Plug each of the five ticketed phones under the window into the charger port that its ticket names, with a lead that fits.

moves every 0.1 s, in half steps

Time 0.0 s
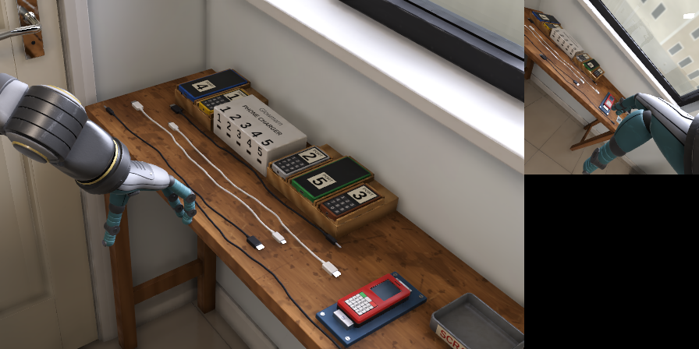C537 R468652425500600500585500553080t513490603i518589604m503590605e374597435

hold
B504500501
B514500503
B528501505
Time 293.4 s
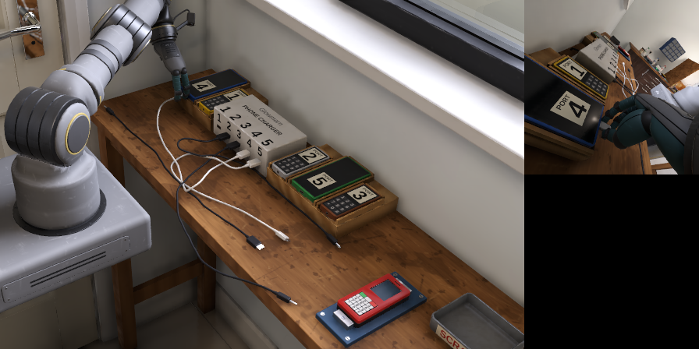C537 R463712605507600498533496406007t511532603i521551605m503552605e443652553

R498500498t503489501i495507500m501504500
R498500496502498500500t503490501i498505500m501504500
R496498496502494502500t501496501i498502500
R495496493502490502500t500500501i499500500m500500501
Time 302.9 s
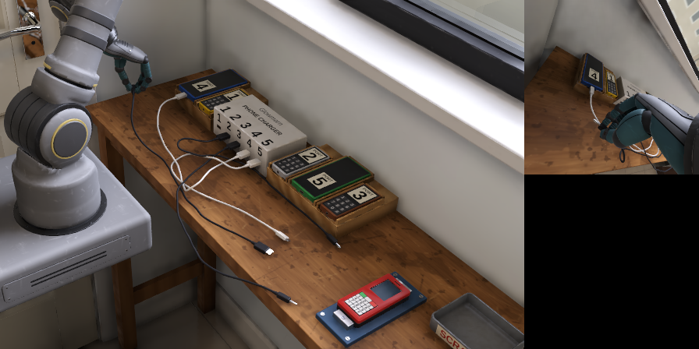C537 R442698587500600500600500501003t512531604i521546605m504548605e446609525

R551496471500550500500t503524489i496487493
R553498473500550500500t503522490i495488494
R553500475498548500500t503521491i496489495m500492496
R552504479498548498500
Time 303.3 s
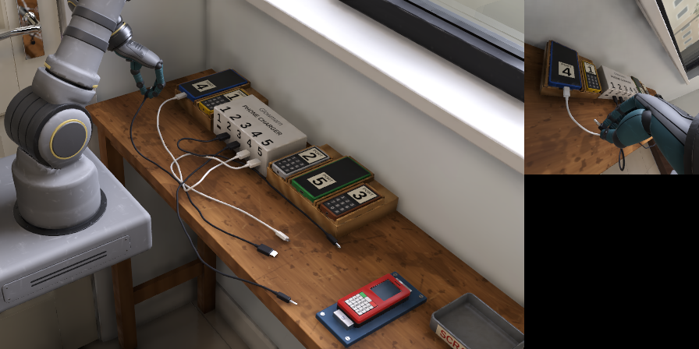C537 R450698583501600500596500473003t512531604i517547604m504548605e448609525

R554510483498548500500t504522490i500486494m500492496
R553516491500550500500
R550524499500550500500
R546530507500550498500
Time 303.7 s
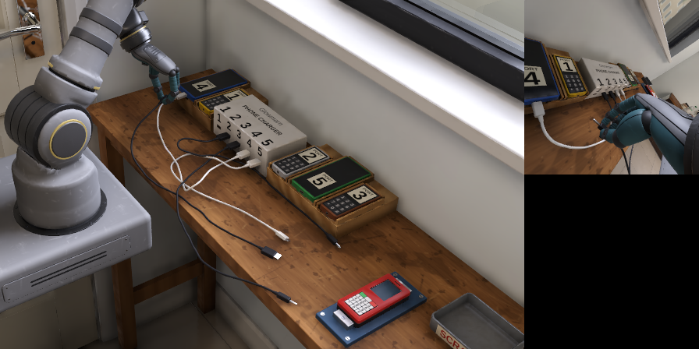C537 R458700581500600499585499448003t513531604i521546605m503548605e451613527

R539538512500548498500t502521491i496488494
R533542511500544498500t502520492i496489495m501493497
R529544513500534500500t503519492
R527544513500524500500t503520492
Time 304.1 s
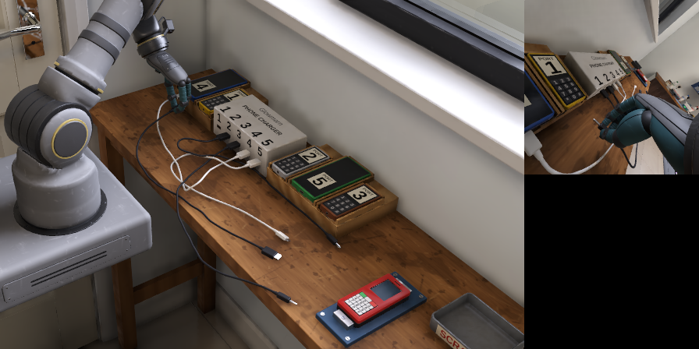C537 R464706583501600499569498428004t513531604i519547605m504548605e455621533

R525534515i498488495
R523522514
R515510510
R510504505
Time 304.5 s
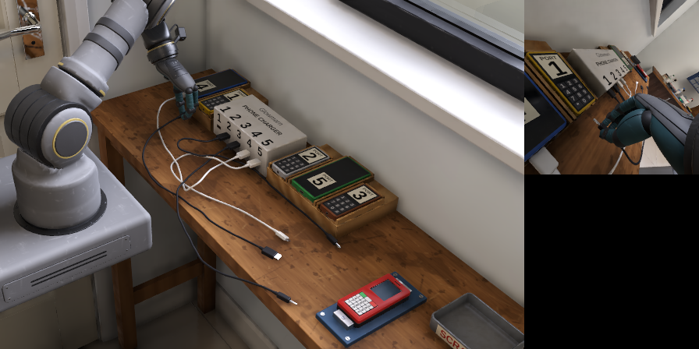C537 R467711585501600499565498424004t513531604i519547605m504548605e456626536

hold
Rt503518492i498488495
hold
hold
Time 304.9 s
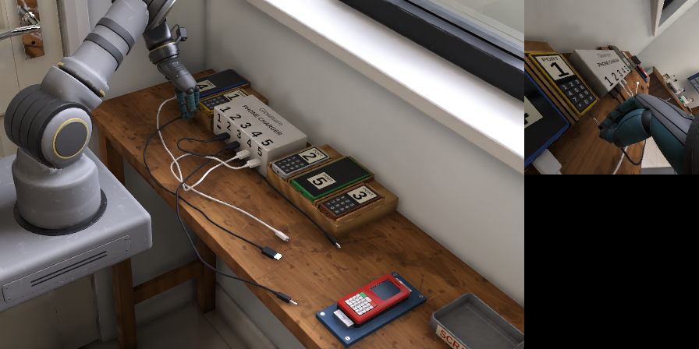C537 R468711586501600499565498424004t513531604i518547605m504548605e456626537

hold
Rt502521491i499486494
R506498501500504500500t502523490i499485493m500492496
R512498503500512500500
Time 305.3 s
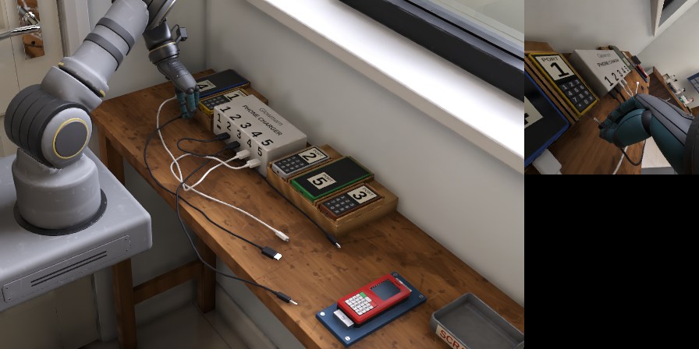C537 R468711586501600499565498424003t513532604i517548605m504548605e456626537

R518498506500514500500
R517498510500512500500t503522490m500493496
R515500510500508500500
R511500507t502521491i501486494
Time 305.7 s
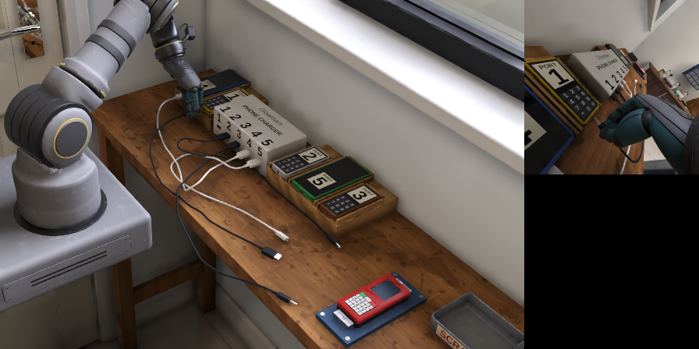C537 R470711587501600499560498420003t514532604i516548605m504547604e457628538

R510500505
R510498503t502522490i500485493m500493497
R508498503
hold
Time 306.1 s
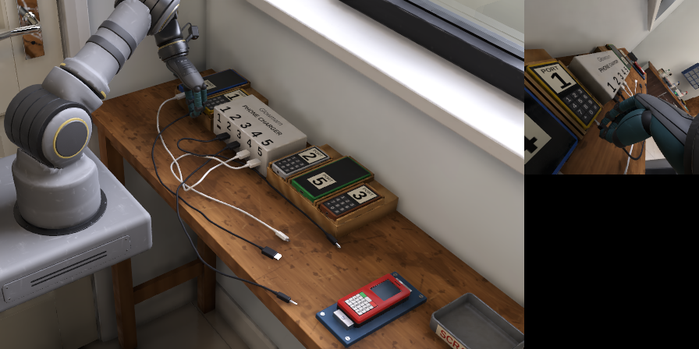C537 R472711588501600498559498419003t514531604i521547605m504548605e457629538

Rt502521491
Rt502520492i495487494
Rt502519492m500493497
Ri496488494
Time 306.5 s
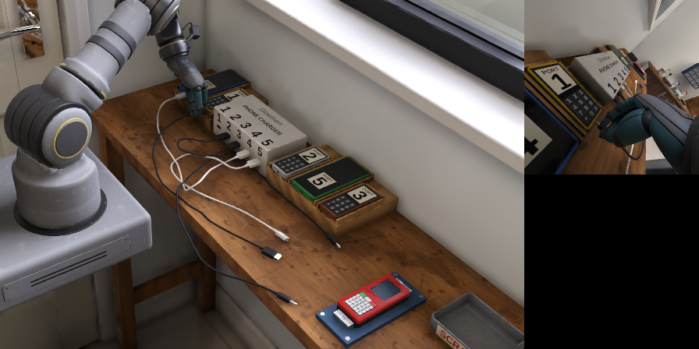C537 R472711588501600499559498419004t513531604i519547605m504548605e457629538

Rt502518493i497488495
Rt503523490i498485493m500492496
R504500500t505532482i498479489m500489494
R506500503t505533481i499478488m500488494
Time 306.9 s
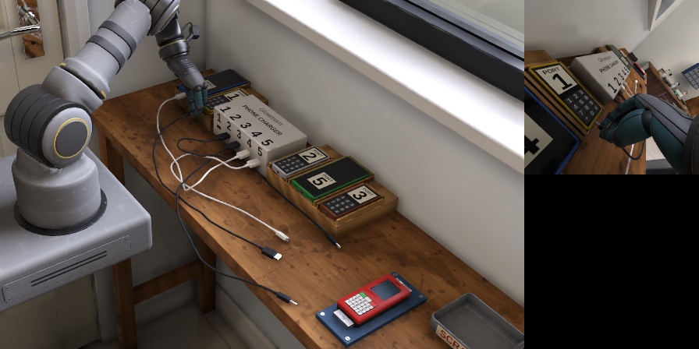C537 R472711588501600499559498419003t513532604i519547605m505548605e457629538

R510500505t505533481i497477488
R512498505500502500500
R512498505500506500500
R511500507498510500500
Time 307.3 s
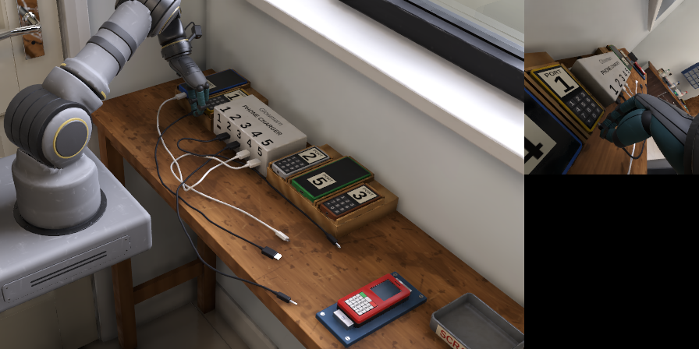C537 R473711589501600498558498419003t513532604i518547605m506548605e457630539

R511500507498512500500
R511500509498514500500
R511500509500512498500
R511500509500510498500t508533480m498487493
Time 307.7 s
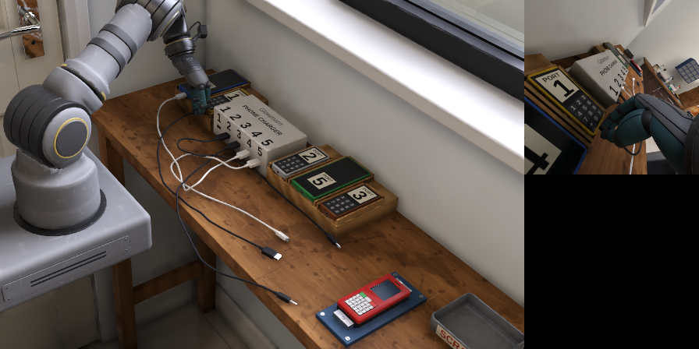C537 R474711590501600497552497415003t511532604i518547605m506548605e457633541

R511500507
R511500507
hold
hold
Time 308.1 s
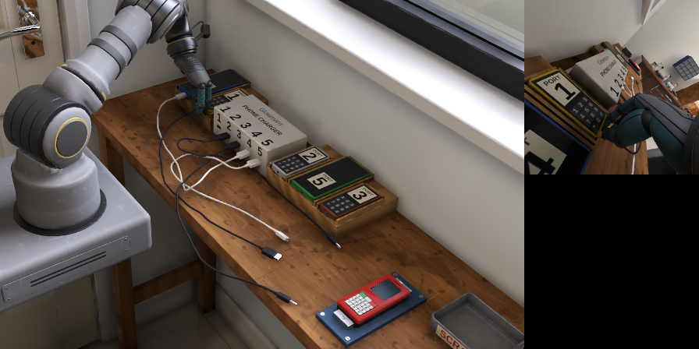C537 R475711590501600497550497413002t510532604i517547605m501548605e456635542

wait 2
R506500503t505518493i499488495m502492497
R504500500t501500500i500499500m500499500
R502500498t500499500i500501500m500501500
R498498498t501499500i501501500m500501500
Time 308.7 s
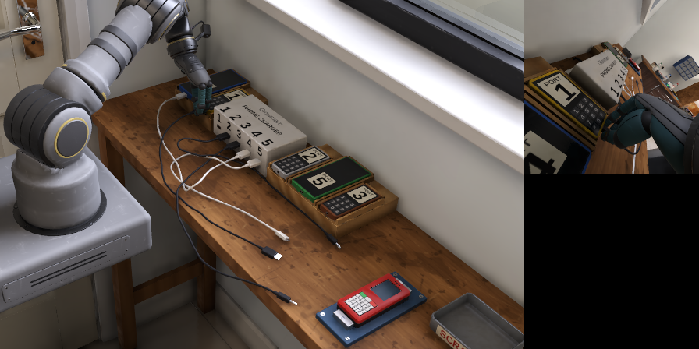C537 R475711591501600497550497413006t509530604i517548606m500550606e457634541

R496498496t501499499i500502499m500502499
R496498496t501498499i500503499m500503499
R495498493500498502500t502494500i500506500m500505499
R493498493502494502500t502495501i501504501m502503500
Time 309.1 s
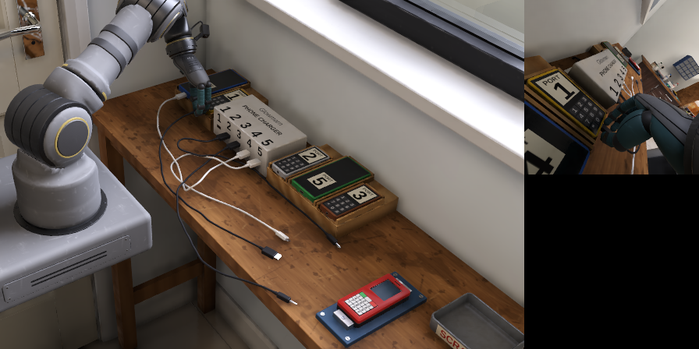C537 R474711590501600497550497413012t510528603i517552605m500553605e457634541

R491496491504490502500t502497501
R487496489504486502500m502500500
R485494484504486502500
R483494484504488502500
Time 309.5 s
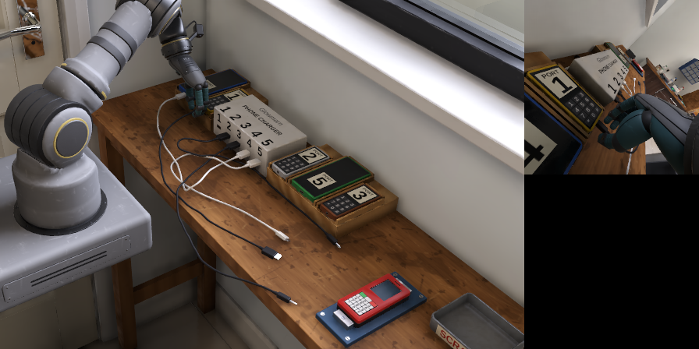C537 R472711589500600499556499417017t512525604i518554606m503554605e457630539

R489496487
hold
R498498496
hold
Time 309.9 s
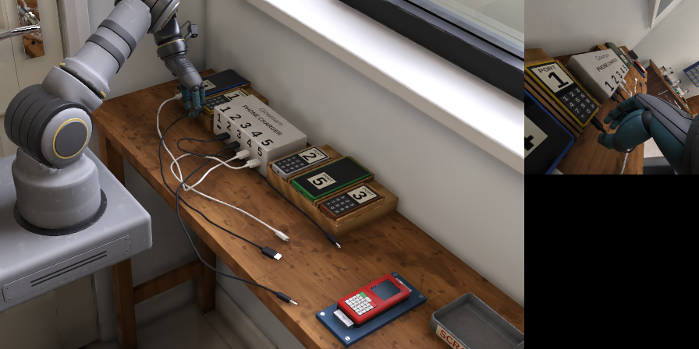C537 R471710587500600500558500419017t512525604i518554606m503554605e457628537

hold
hold
R498482496
R497464490500502500500
R506450464500510500500
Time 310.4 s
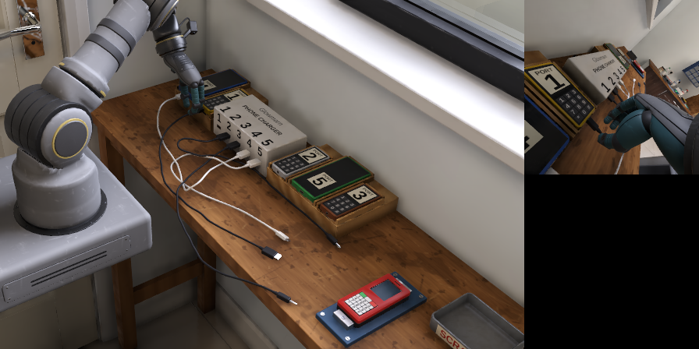C537 R470707586500600500558500418017t512525604i518554606m503554605e457626536

R516450437500520500500t501498500i500502499m501502500
R531464411500530500500
R541480393500538500500i500502500
R547492386498544500500t500499500
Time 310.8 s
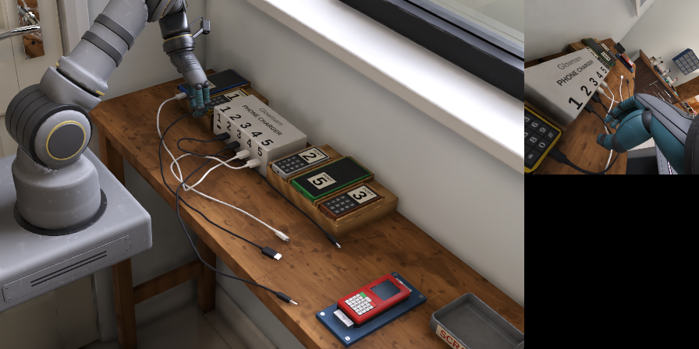C537 R475702573500600501543501410021t513523604i518556605m504556605e458618527

R550498382498548500500
R552500383498548500500
R552500383500548500500
R550500380500546500500
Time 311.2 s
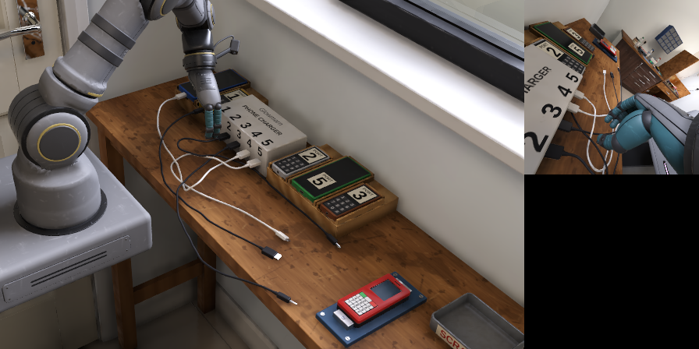C537 R482702556500600500521500402021t513523604i518556605m504556605e460612517

R550500382500546500500
R548502382498548502500
R548502382498548502500
R548502382498548500500
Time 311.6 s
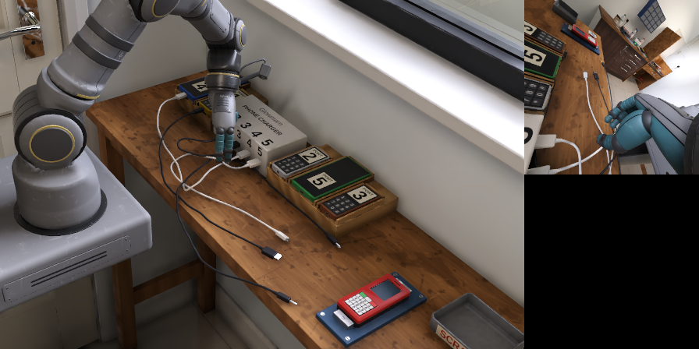C537 R491702534500600500491500400021t513523604i518556605m504556605e461608507

R548502382500546500500
R548504380500546500500
R548504382500546500500
R548508382498548500500
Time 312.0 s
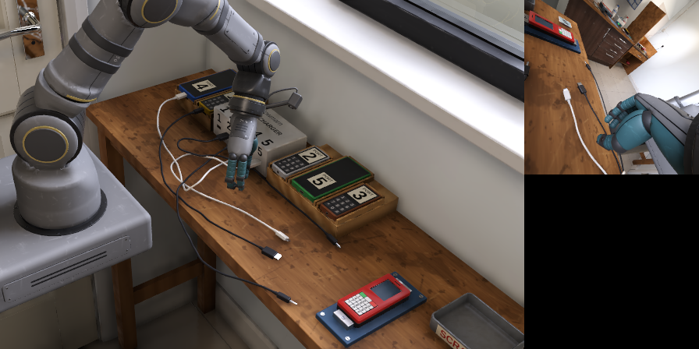C537 R498703518500600500469500405021t513523604i518556605m504556605e461606499

R546512384498546500500
R541526392500544500500
R536538405500540500500
R527544428500530500500
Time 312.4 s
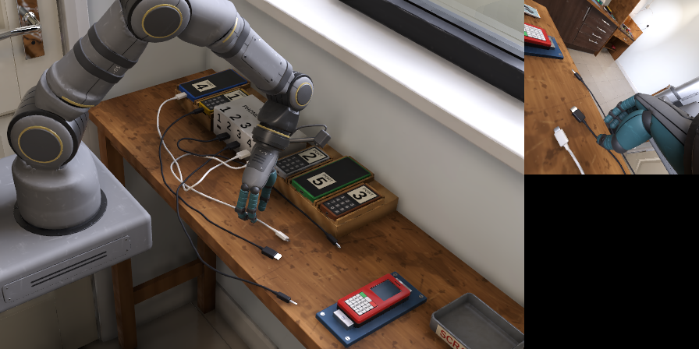C537 R505707498500600500444500417021t513523604i518556605m504556605e465609493

R519540452498520500500
R511526475
hold
R502504496
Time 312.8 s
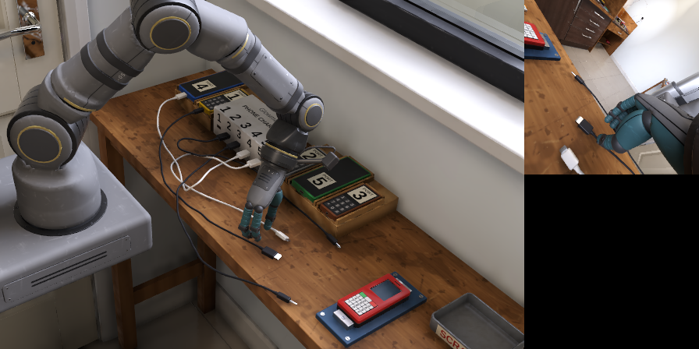C537 R507711494500600500439500421021t513523604i518556605m504556605e469612491

hold
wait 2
R509508495t500498500i500502500m500502500
R517516488500498500500
R522528484
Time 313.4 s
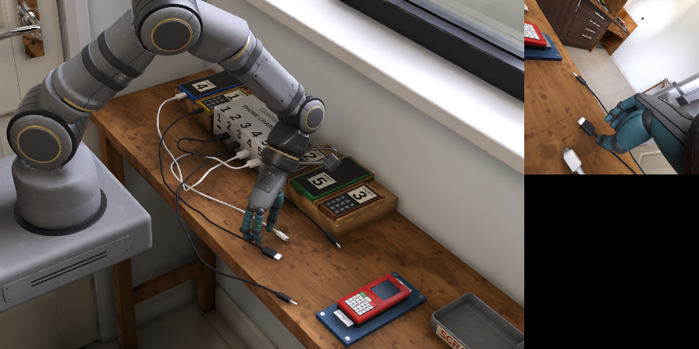C537 R508713493500600500439500421023t513521604i518558605m504558605e470613491

R520536484
R513534491
R507528495
R502520498
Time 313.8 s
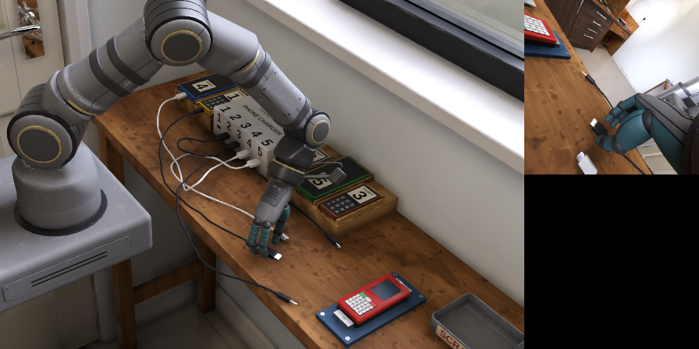C537 R510718491500600500439499420025t513521604i518558605m504558605e473617491

R500516500
hold
hold
hold
Rt500505500i500495500m500496500
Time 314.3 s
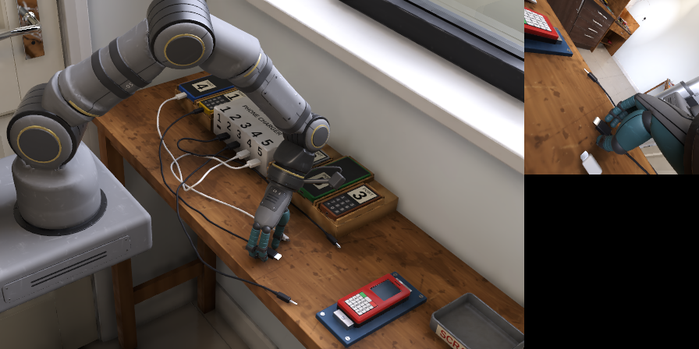C537 R510720491500600500439500420025t513521604i518558605m504558605e474618491

hold
Ri500494500m500496500
Rt500504500i500494500m500496500
Rt500501500i500498499m499500500
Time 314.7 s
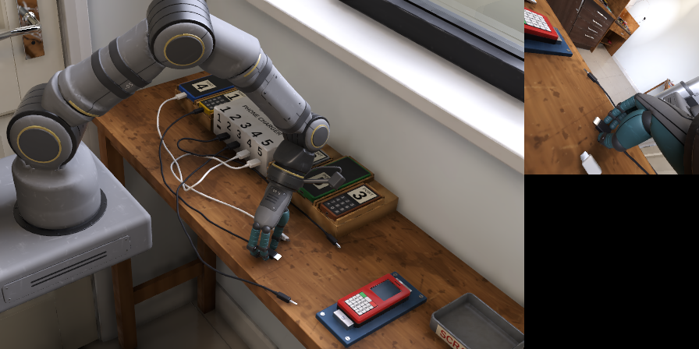C537 R510720491500600499439499421015t513526604i518554606m504554605e474618491

Rt502520493i499485495m500494498
Rt505537479i498474487m500487494
Rt508545466i498467480m501482491
Rt508543467i498468480m501483491
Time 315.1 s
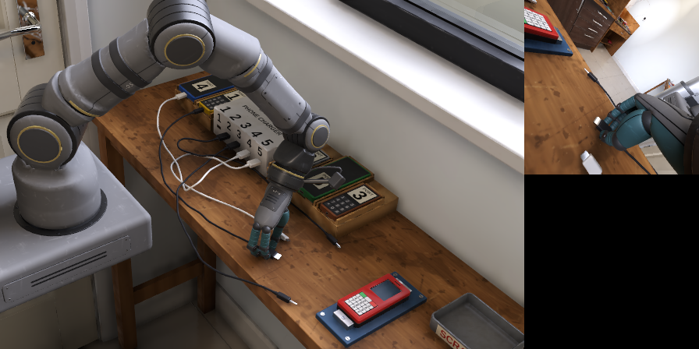C537 R510720491500600500439500420009t513530603i518551605m504552605e474618491

Rt508542469
Rt507539473i498470483m498484492
Rt507535478i498474486m496485493
Rt507531483i498478489m497488494
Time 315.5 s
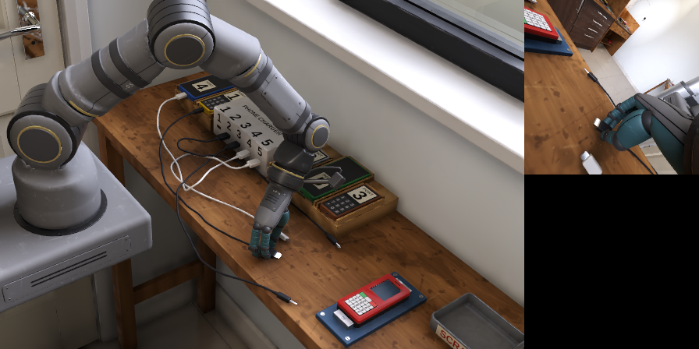C537 R510720491500600500439500420009t510530603i518550605m505553605e474618491

Rt507525488i499482492m499490496
Rt506519492i499487495m499492497
Rt505515494i497490496m499494497
Rt505514495i494492497m499494498
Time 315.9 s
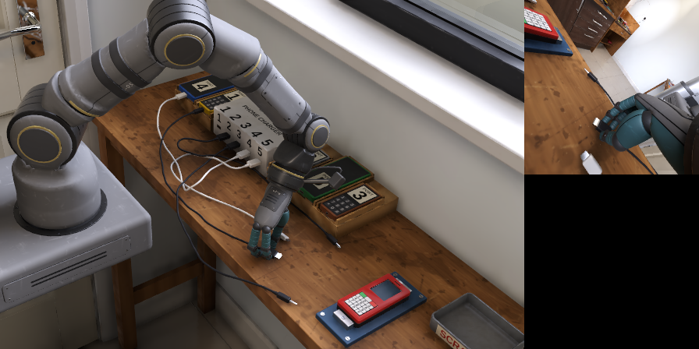C537 R510720491500600500439500420011t512528604i520551605m504553605e474618491

Rt504515495i497490497
Rt504523491i498485494m500492497
Rt505531484i499478490m501490496
R500500500m501491496
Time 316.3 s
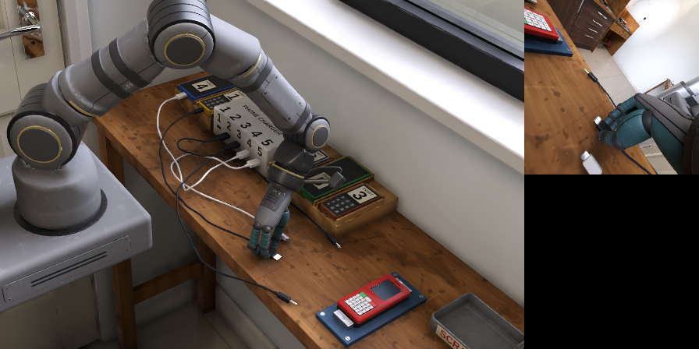C537 R510720491500600499439500420010t514528604i517551605m503551604e474618491

R500490500t504530485
R500476500502498500500t503528486i500479491
R500448500500494500500t502527487i500480491
R498422504500486500500t501525489i500482493m500493497
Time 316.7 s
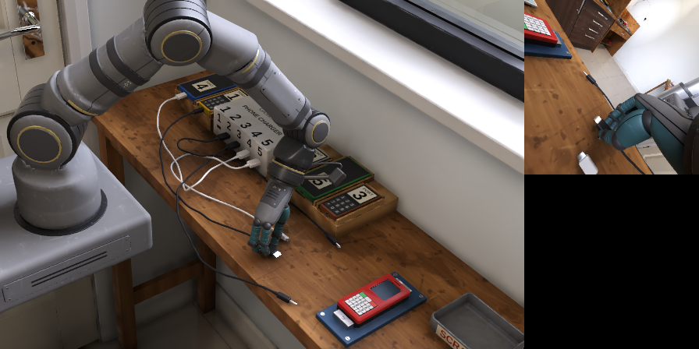C537 R510717491500600500440500420010t515529604i518551605m504551604e472616490

R490398519500474500500t501522491i498484494
R480388540500462500500t501519492i497486494m500493497
R465402573500454500500t501517494i500487496m500494498
R450428600498450502500t501515495i500488496m500495498
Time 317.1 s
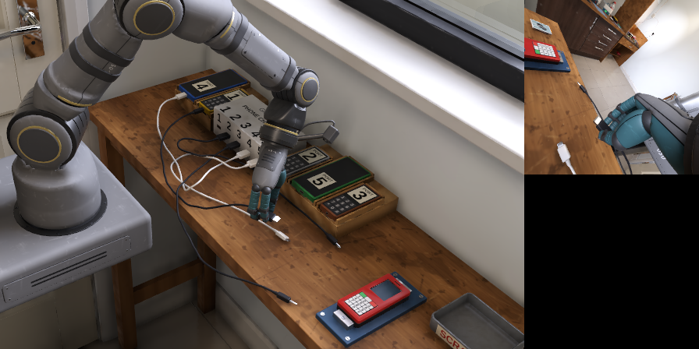C537 R509702495500600500452500412010t514528604i517552605m504551605e461606492

R440454621498450502500
R435472628498450502500t501515495i499489496
R433484632500450500500t501514495i500490496m500496498
R433494632500450500500t501516495i500489496m500495498
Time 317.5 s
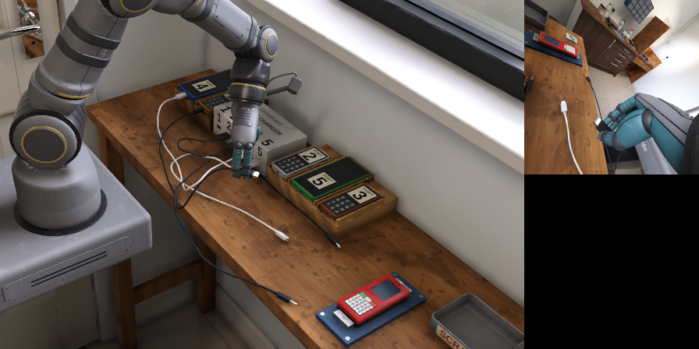C537 R498694516500600499483499402011t513528604i517551605m503551605e454602498

R431502632500450500500t502518493i500488495
R431508632500450502500t502522491i499485494m500493497e512516545
R433516632500450502500
R433522632500450500500t502523491
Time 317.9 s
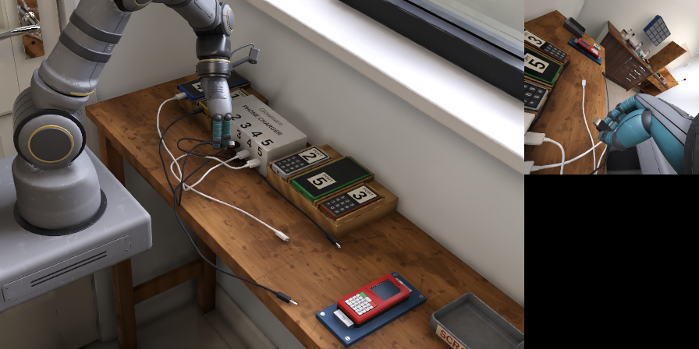C537 R486695538500600498511498401010t513528604i518551605m503551605e455604506

R435530632500450500500
R435538630500450500500
R442552621500452500500t502520492i499487495
R451566610500454500500t502519493i499488496m501494497
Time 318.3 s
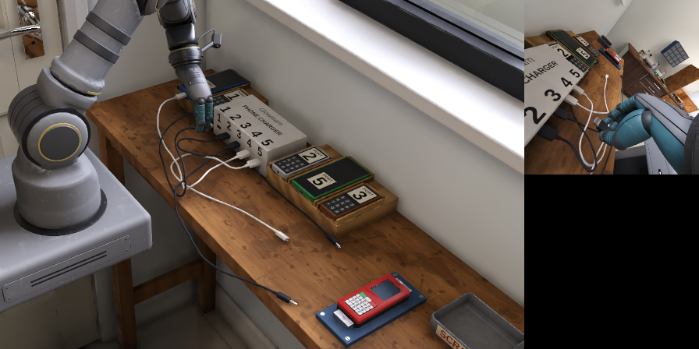C537 R476700559501600498538497408010t513528604i518551605m503551605e458611518

R474574584502464500500t502517493
R496572556502474500500t502517494i499489496
R513554531t502516494
R520534518t502518493i499488495
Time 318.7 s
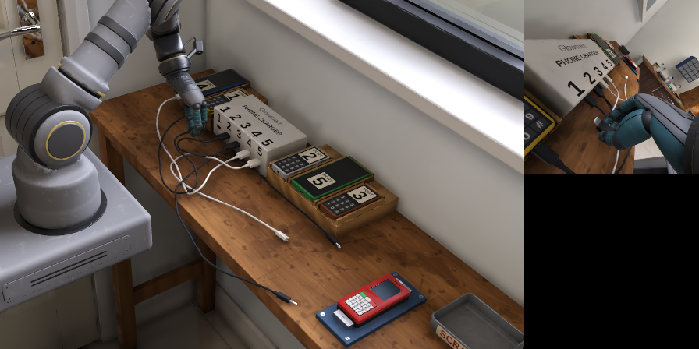C537 R473712571501600498554498416011t513528604i517551605m504551605e460620529

R517516510t502519492i500487495
Rt502521492i500486495m500493497
Rt503524490i499484494m500492497
Rt503525489i498483493m500491496
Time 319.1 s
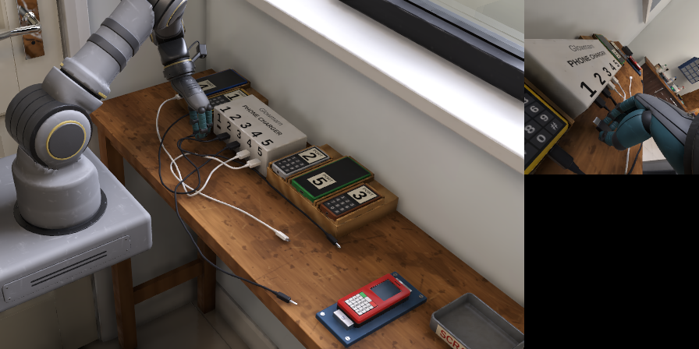C537 R475714572501600498554498416010t513528604i518551605m504551605e461622530

Rt503524489i498484493
Rt503522491i499485494m500492497
R504500502500498498500t502521492i500486495m500493497
R509500507t502520492
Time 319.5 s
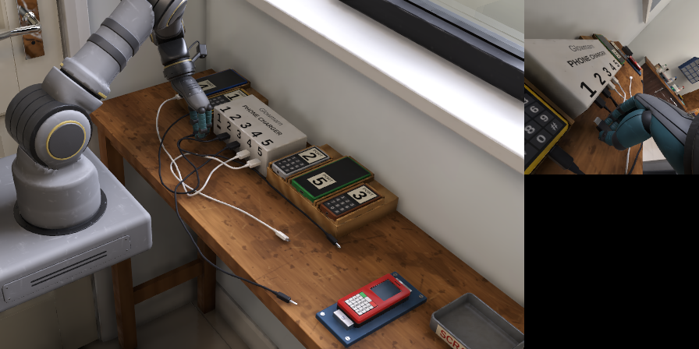C537 R475714572502600499554498416010t513528604i517551605m503551605e461622530

R515500512500496496500t502519493i501487495m501494497
R521498514501494494500t501516494i500489496m501495498
R521498514501494492500t501515495i500490497
R519498512t501514495i499491497
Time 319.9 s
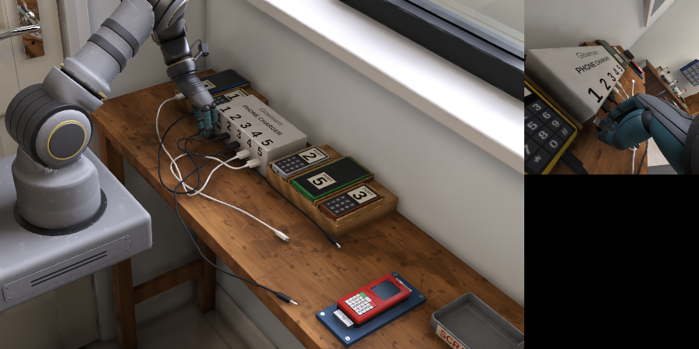C537 R478714575505600499557496418011t513528604i518551606m503551605e461623531

R515500508t501515495
R512498505
R510498505t501516494i499489496
R508498503
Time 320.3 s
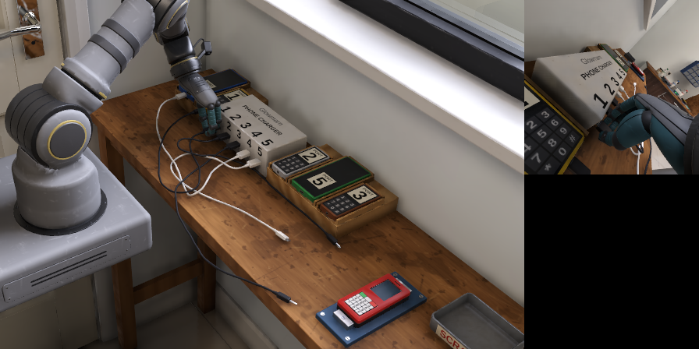C537 R480714576506600499557496418011t512528604i518551606m503552605e461624532

R506500503t502517494m500494497
R506500503t502519493i499488496m500493497
R508500503t503520492i499487495
R508500505
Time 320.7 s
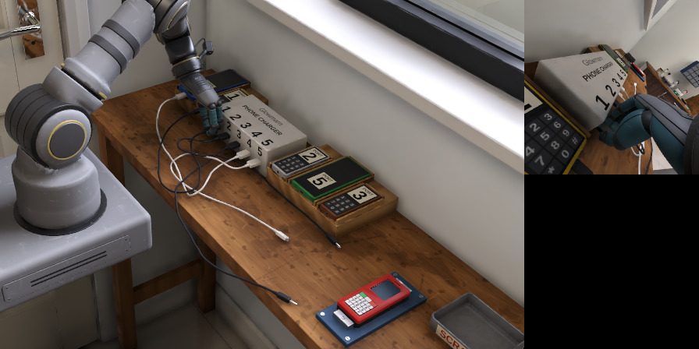C537 R481714576506600499557496418011t512528604i518551606m503552605e461625532

hold
hold
hold
R504500502498506498500t505524490i499484494m501491496
R504500504496512498500t507534482i499477489m501487494
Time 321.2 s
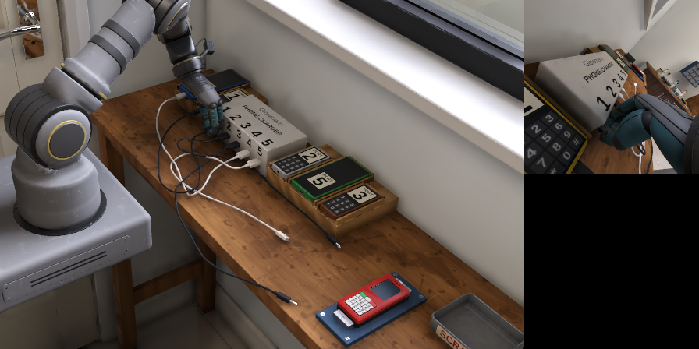C537 R481714577506600498556495418010t511528604i517551605m503552605e461625532

R505500507496514498500t507535480i499476488m501486493
R507500507496512498500t507536479i499475487
R509500507498512498500
R509500507498510498500
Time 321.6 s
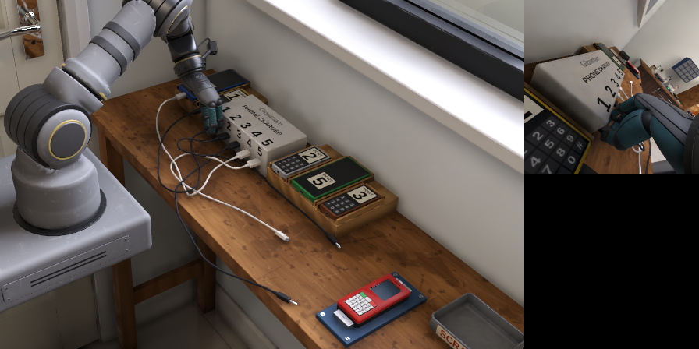C537 R481714577507600495550492414009t510529604i518551605m502552605e461628534

R509500509498508498500
R509500507
Rt510535480m503484493
hold
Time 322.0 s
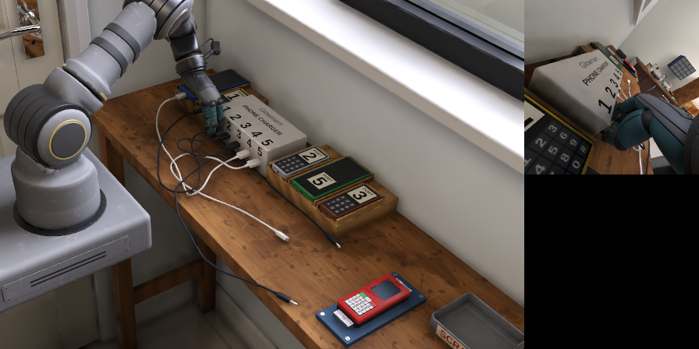C537 R482714577508600494547491412009t509530603i519551605m502553605e461629535

hold
Rt511534480m500482491
hold
hold
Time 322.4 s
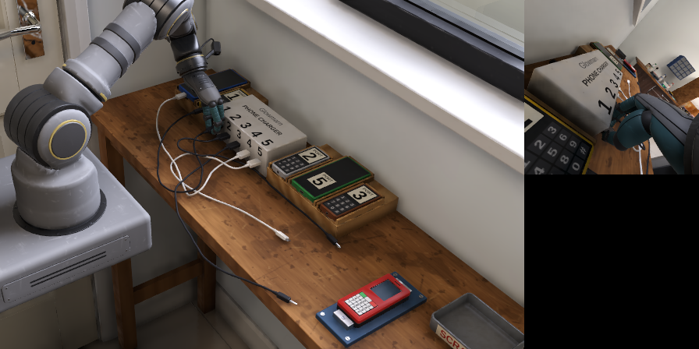C537 R482714577508599494547491412009t508530603i519551605m509553605e461629535

Rt513534480m495481490
hold
Rt508519492i498487495m499490495
R502500500500500500500t499501499i501500500m510501500
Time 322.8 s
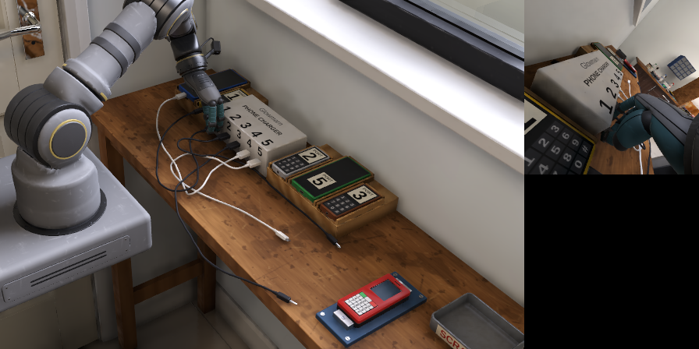C537 R482714578508600494547491412009t510529604i519551605m499551605e461629535

R500500496t498501499i501501500m509503501
R500500496t499500499i501501499m505502500
R497500494t500499500i500501500m502502500
R497498494t500498500i500502500m501503500
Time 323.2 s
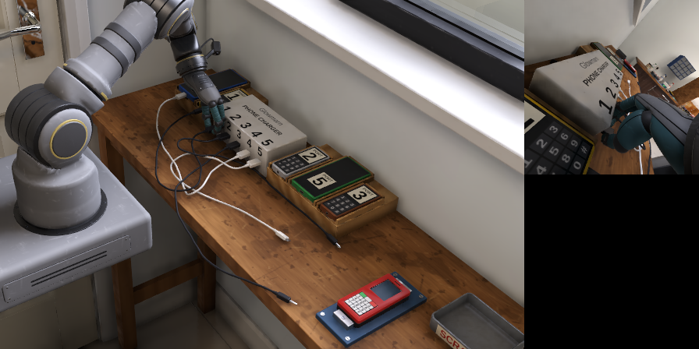C537 R482714577508599494547491412014t508527603i520553605m510555605e461629535

R495498493500498500500t501495500i499503500m500502500
R495496493502494502500m499500500
R493496491503490506500t502498501m498499500
R491496489507484511500t503499501i499501500m497499500
